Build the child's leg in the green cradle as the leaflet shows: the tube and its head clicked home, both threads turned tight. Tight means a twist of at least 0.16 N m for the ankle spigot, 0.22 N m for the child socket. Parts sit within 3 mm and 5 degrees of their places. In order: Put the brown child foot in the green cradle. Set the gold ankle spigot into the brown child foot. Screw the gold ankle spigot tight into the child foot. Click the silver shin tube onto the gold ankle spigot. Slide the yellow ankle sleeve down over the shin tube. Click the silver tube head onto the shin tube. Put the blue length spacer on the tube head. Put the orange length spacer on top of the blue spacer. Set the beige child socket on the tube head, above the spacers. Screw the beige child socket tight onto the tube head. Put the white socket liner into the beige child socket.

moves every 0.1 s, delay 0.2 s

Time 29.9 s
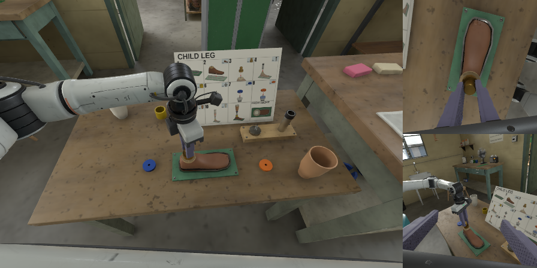C553 R580539295414529542550530581128e624577219 L487621322500600501516500401023e415553301 E502553

L500501500500554501500
L500501500500554501500
L500501500500553500500
L500501500500553500500
L500501500500554501500
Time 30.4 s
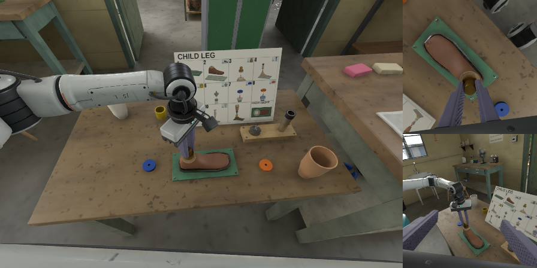C553 R580539295414529542550530581128e624577219 L487621322501600500431501428023e415550301 E502553

L500501500500554501500
L500501500500554500500
L500501500500554500500
L500501500500554501500
L500501500500553500500
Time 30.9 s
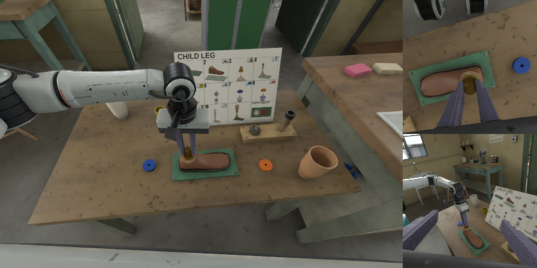C553 R580539295414529542550530581128e624577219 L487621322501600500403501523023e415547302 E502553

L500502500500550500511
L500502500500532500500
L500501500500512500500
L500501500
hold
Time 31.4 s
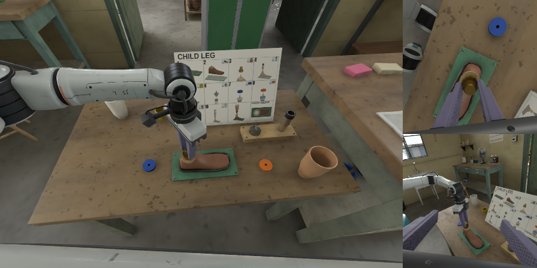C553 R580539295414529542550530581128e624577219 L487621321500600499441501581034e415546302 E502553

hold
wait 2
L500500500500476500500
L500500500500453500500
L500500500500447500500
L500499501500446500500
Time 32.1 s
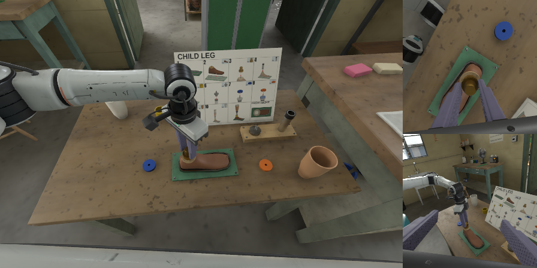C553 R580539295414529542550530581128e624577219 L487621321500600500411500546034e415547302 E502553

L500499501500445500500
L500500500500446500500
L500501499500446500500
L500500500500446500500
L500500500500446500500
